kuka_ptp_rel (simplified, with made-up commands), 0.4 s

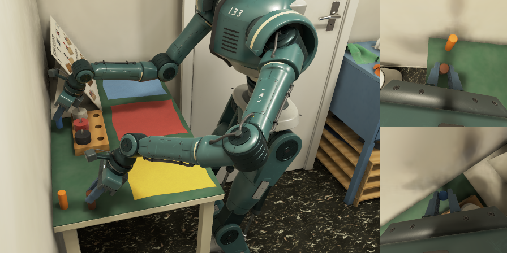R joints 38 -1 -14 66 -10 -77 -144, 646 -190 849, 49 -19 -85, -37 -93 -1, 21. L joints 56 47 -83 91 -144 45 54, 574 222 829, 60 -12 -79, -17 -99 1, 21. Torso joints 438. Base. Camera 572 1035 1583, -27 -79 -55, -95 30 4

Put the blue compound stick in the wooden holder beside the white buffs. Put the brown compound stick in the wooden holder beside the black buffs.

R: PTP_REL {A1 1.87, A2 0.27, A3 -0.10, A4 5.96, A5 0.95, A6 -7.58, A7 -1.43}
R: GRIP(16.0)
L: GRIP(15.9)
